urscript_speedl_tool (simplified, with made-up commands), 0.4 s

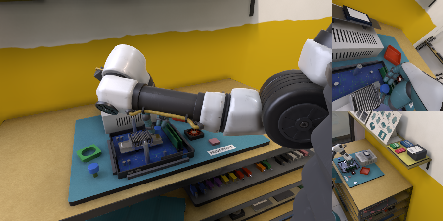R -47 285 509, 0 100 0, 53 0 85, 27, tips 15 27 124, 23 69 125, 6 69 125, -10 40 66, -21 39 60. Base. Camera 356, -3 42 91, 100 7 0

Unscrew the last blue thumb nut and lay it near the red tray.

speedl(in_tool([-0.001, 0.000, 0.006, -0.02, 0.01, 0.67]), a=5)
rq_move(173)
set_thumb([0.001, -0.002, 0.001])
set_index([0.000, 0.000, 0.000])
set_middle([0.000, 0.000, 0.000])
set_ring([0.000, 0.000, 0.000])
set_little([0.000, 0.000, 0.000])
set_base([0.000, 0.000, 0.000])
